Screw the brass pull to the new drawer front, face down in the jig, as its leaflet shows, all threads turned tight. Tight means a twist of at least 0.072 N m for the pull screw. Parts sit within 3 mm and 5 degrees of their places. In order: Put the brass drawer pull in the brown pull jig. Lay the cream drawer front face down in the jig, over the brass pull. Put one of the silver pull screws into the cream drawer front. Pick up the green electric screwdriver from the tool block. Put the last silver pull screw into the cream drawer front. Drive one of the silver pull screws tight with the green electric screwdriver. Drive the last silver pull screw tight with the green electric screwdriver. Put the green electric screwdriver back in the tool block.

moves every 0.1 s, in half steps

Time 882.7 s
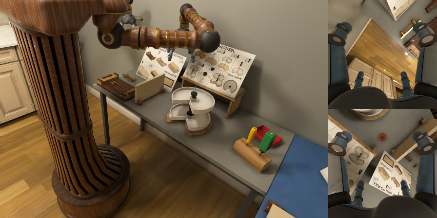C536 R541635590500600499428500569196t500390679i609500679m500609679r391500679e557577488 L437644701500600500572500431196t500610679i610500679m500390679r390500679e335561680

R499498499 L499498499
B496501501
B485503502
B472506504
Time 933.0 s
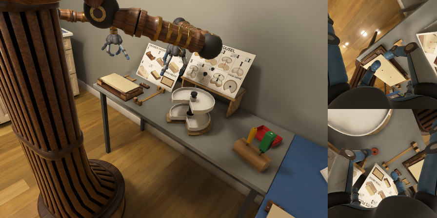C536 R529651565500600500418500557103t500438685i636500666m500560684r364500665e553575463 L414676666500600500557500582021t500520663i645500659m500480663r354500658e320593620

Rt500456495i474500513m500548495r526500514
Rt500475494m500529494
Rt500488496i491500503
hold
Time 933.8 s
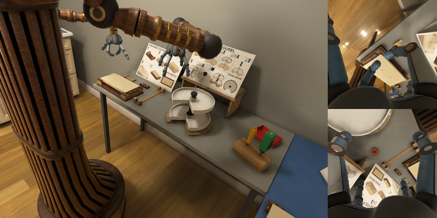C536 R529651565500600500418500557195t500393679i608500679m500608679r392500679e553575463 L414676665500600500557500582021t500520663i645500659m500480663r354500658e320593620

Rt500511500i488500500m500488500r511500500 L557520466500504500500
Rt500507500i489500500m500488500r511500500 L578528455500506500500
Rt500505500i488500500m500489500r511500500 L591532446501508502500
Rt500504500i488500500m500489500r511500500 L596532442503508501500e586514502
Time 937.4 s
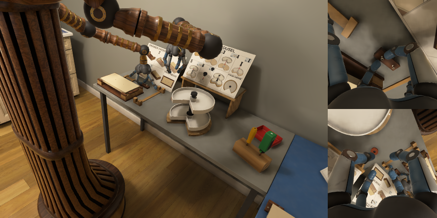C536 R529650565500600500418499557062t500459679i541500679m500541679r459500679e553575463 L475718630500600500565501576021t500520663i645500659m500480663r354500658e380610607

R497498499 L497508499
L497502499
hold
hold
Lt500496500m500504500
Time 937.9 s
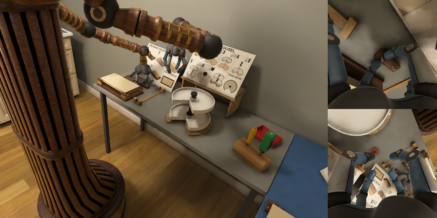C536 R529650565500600500418499557062t500459679i541500679m500541679r459500679e553575463 L475719631500600500565500576021t500520663i645500659m500480663r354500658e380610606

Lt500495500m500505500
Lt500495500m500505500
Lt500495500m500505500
Lt500495500m500505500
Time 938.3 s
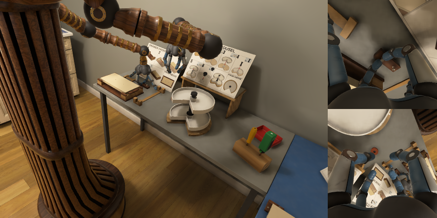C536 R529651565500600500418499557062t500459679i541500679m500541679r459500679e553575463 L475719631500600500565500576008t500513663i645500659m500486663r354500658e380610606

Lt500495500m500505500
Lt500499499m500502499
Lt500499498i498500501m500503497r504500504
L497498499i496500503r507500506
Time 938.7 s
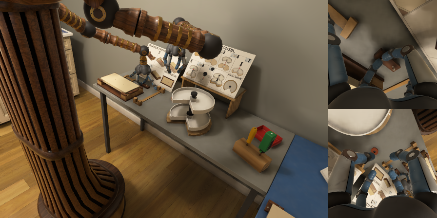C536 R529651565500600500418499557062t500459679i541500679m500541679r459500679e553575463 L475719631500600500565500576006t500512663i642500661m500487663r355500659e380610606

L497490499t500497498i496500504m500504497
L497482499i499500501
L497472499i501500499r505500503
L496468501r505500504
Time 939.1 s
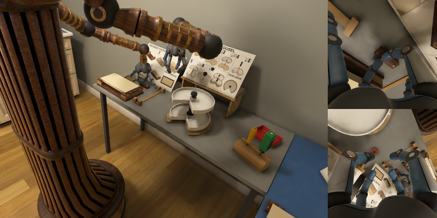C536 R529651565500600500418499557062t500459679i541500679m500541679r459500679e553575463 L476714630500600500565500576005t500512663i639500664m500487663r363500665e379609608

L496472501i499500501r506500504
L497482499i497500502
L498490497
Li499500501
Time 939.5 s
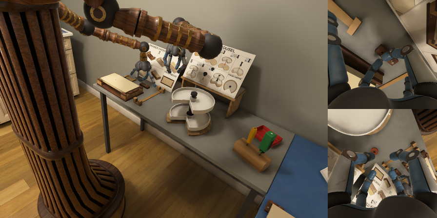C536 R529651565500600500418499557062t500459679i541500679m500541679r459500679e553575463 L475711630500600500565500576005t500512663i636500666m500487663r368500668e378608609

Li498500501
hold
R499498496 L493496500i499500500m500504498
R512498482 L481486496i498500501
R529498464 L466474492
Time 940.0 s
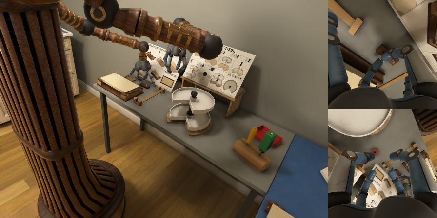C536 R531651564500600500417500557062t500459679i541500679m500541679r459500679e553575461 L474710630500600500565500576005t500512663i634500667m500487663r368500668e376608610

R546498440500502500500 L447458485
R564498420e502492421 L429448481e425490524
R574498409500502500500e500488411 L416452479
R577498407e496490411 L406464479
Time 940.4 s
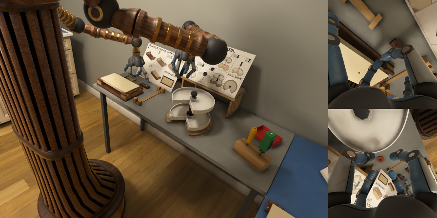C536 R545651547499600501418499558062t500459679i541500679m500541679r459500679e554574443 L460700627501600501565499576005t500512663i633500668m500487663r368500668e357607615

R577498407499502498500e491492415 L401480478
R578498408499504498500e488490421 L398490477
R578500408e486488425 L395496477
R580500407e483488429 L399498476
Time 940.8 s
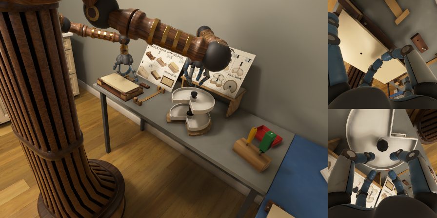C536 R562651527499600501419499559062t500459679i541500679m500541679r459500679e550572422 L438697622501600501565499576005t500512663i633500668m500487663r368500668e334609614

R579498406499502498500e483488439 L412500477
R579498406499504498500e482490445 L429506485
R580500407e481490447 L456514491
R580500407500502500500e483492456 L481518496
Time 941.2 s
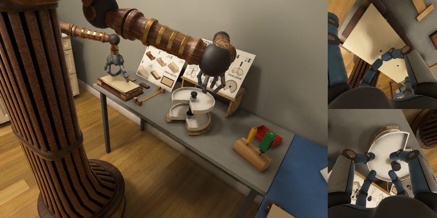C536 R581651506500600501420499560062t500459679i541500679m500541679r459500679e546569407 L423698618501600500565499576005t500512663i633500668m500487663r368500668e320609610

R580498407e483492461 L493516497
R579498406499504498500e486492468 L497510499
R576498405e488490472
R577496407499502498500e490492478 L496500501
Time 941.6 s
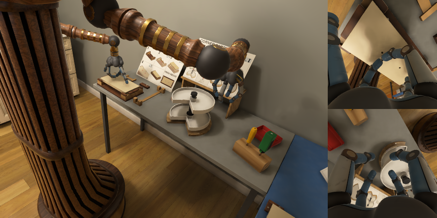C536 R599651485499600501421499562062t500459679i541500679m500541679r459500679e541567398 L423701618500600500565500576005t500512663i633500668m500487663r368500668e320610610

R577496407499502498500e493494486
R575498408e497492492
R577498407499504498500
R580498407
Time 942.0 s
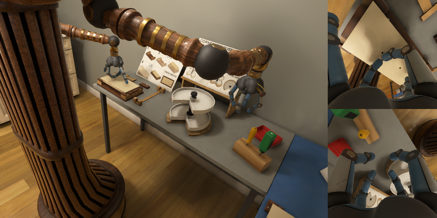C536 R617651464498600500422498563062t500459679i541500679m500541679r459500679e540566395 L422701618500600500565500576005t500512663i633500668m500487663r368500668e320610610

R578498409e509494513
R576500410498502497500
R573498412 L497500499
R564498423499502496500
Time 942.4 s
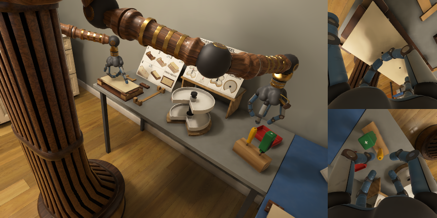C536 R634652444498600500423498564062t500459679i541500679m500541679r459500679e542566398 L422701618500600500565500576005t500512663i633500668m500487663r368500668e320610610

R547496444
R527498465498502497500e514494524
R508496487
R499496498
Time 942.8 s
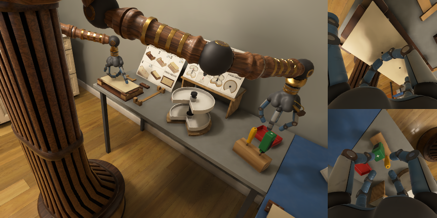C536 R642651435499600500424499565062t500459679i541500679m500541679r459500679e544565402 L423701618500600500565500576005t500512663i633500668m500487663r368500668e320610610

hold
hold
R497498499500500500500
hold
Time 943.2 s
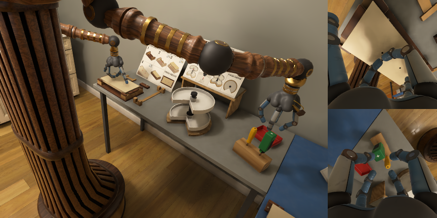C536 R642652435500600500424500565062t500459679i541500679m500541679r459500679e544565402 L422701618500600500565500576005t500512663i633500668m500487663r368500668e320610610

L497502499
R496496501 L497506499
L498510501
L498512501
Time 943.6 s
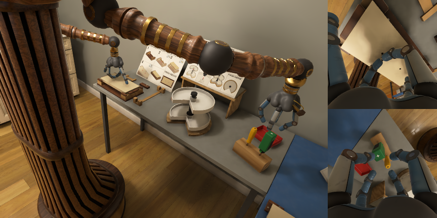C536 R642651435500600500424500565062t500459679i541500679m500541679r459500679e544565402 L423703618500600500565500576005t500512663i633500668m500487663r368500668e320610610

L499514498
L499514498
L497514499
L496512501
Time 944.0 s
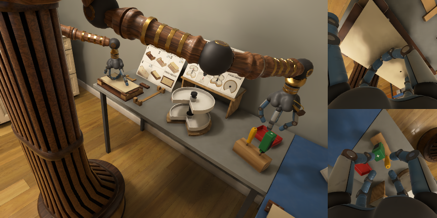C536 R642652435500600500424500565062t500459679i541500679m500541679r459500679e544565402 L423706618500600500565500576005t500512663i633500668m500487663r368500668e321612609

L496508501
L497504499
hold
hold
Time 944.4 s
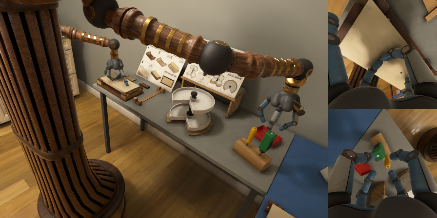C536 R642651435500600500424500565062t500459679i541500679m500541679r459500679e544565402 L423707618500600499565500576005t500512663i633500668m500487663r367500667e321612608

R502498499500508500500 Lt500499499m500503498
R505498497500516500500 Lt500499500m500501500r501500500
R509500496500526500500 Lt500501500m500499500r500501500
R512506497500532500500 L497498499t500502500m500498500r500500501
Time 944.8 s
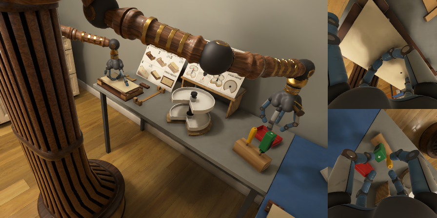C536 R644652435499600500432500574062t500459679i541500679m500541679r459500679e545566404 L423707618501600499565500576006t500512663i633500668m500487664r367500667e321612608

R509516499500526500500 L497492499t500502499m500498499r500500501
R504528499499516498500 L500484500t500503500m500497500r501500501
R500536500499508498500 L507472500t500506500i504500497m500494500r498500498
R497540499 L519466499i508500494m500495500r492500494
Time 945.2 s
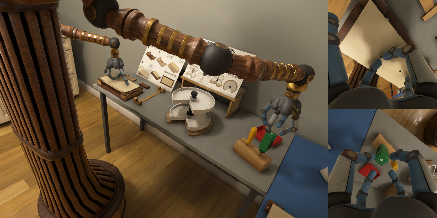C536 R646658435499600500443500582062t500459679i541500679m500541679r459500679e546569409 L424704618500600500565500576013t500516663i633500667m500483663r367500668e321611610

R496544498 L547472502i510500492r490500492
R496544498e502520521 L575482504i509500493r491500493
R497546499e504518524 L597490507i506500495r495500496
R498544501 L609494508i504500497r495500496
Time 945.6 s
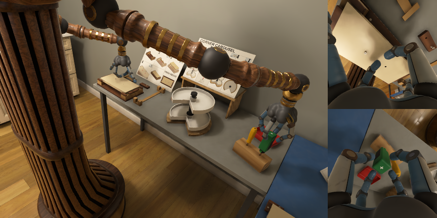C536 R646669434499600500443500582062t500459679i541500679m500541679r459500679e546574412 L439699619499600500565501576020t500520663i644500659m500480663r357500661e337610613

R497542499 L614496508
R494536499 L611496507
R494526499 L603498505
R496512498 L595506505
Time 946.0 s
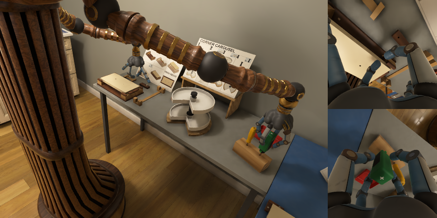C536 R646678435499600500443500582062t500459679i541500679m500541679r459500679e547579416 L464699621499600499565502576020t500520663i646500658m500480663r354500658e362608613

R494502499 L579520507
L562532506
L549538505
L541540504
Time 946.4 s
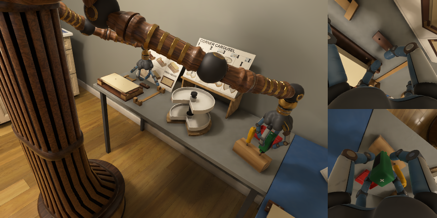C536 R646678435500600500443500582062t500459679i541500679m500541679r459500679e546579416 L480706622499600499565502576020t500520663i646500658m500480663r354500658e380608608

L528532503
L516520502
L506508501
hold
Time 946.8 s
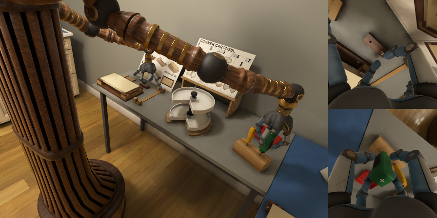C536 R646678435500600500443500582062t500459679i541500679m500541679r459500679e546579416 L485711622499600499565501576020t500520663i646500658m500480663r354500658e387608605

hold
hold
R496498501 L497498499502500499500
hold
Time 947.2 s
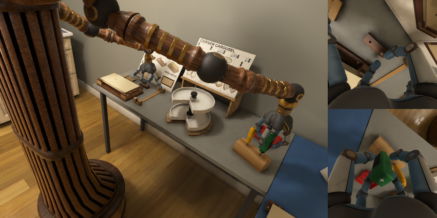C536 R646678435500600500443500582062t500459679i541500679m500541679r459500679e546579416 L485711622500600500565500576020t500520663i646500658m500480663r354500658e386609605

hold
R494496502
hold
hold
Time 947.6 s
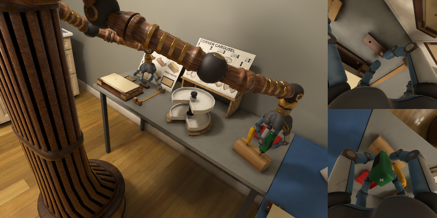C536 R646678435500600500443500582062t500459679i541500679m500541679r459500679e546579416 L485711622500600500565500576020t500520663i646500658m500480663r354500658e386609605

hold
Rt500505500i494500500m500495500r505500500 L497504499
L496510501
Rt500505500m500495500 L496516501
Rt500505500i494500500m500495500r505500500 L497520499
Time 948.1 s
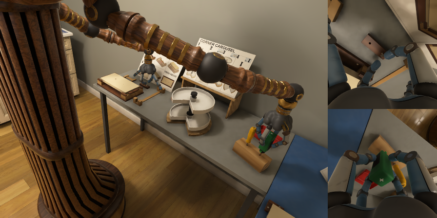C536 R646678435500600500443500582053t500464679i536500679m500536679r463500679e546579416 L485713623500600500565500576020t500520663i646500658m500480663r354500658e387609604

Rt500505500i494500500m500495500r505500500 L496522498
Rt500505500i494500500m500495500r505500500 L496522498e518502490
Rt500505500i494500500m500494500r505500500 L496518501
Rt500502500i499500500m500494500r505500500 L496510501
